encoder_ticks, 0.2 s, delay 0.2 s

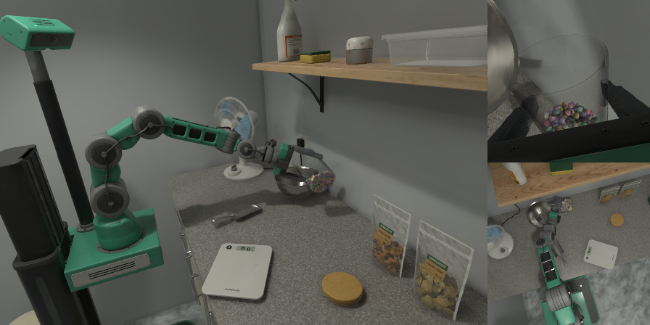R joints -6 7 48 67 31 -7 -67, 772 -104 169, 83 -43 -35, 26 -25 93, 98. Torso joints 524. Camera 201 -1004 618, 29 89 -36, 93 -35 -9
1984,2125,2594,2810,2399,1971,1285,98,524

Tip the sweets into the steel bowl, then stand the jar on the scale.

1954,2155,2581,2796,2437,1944,1145,88,524
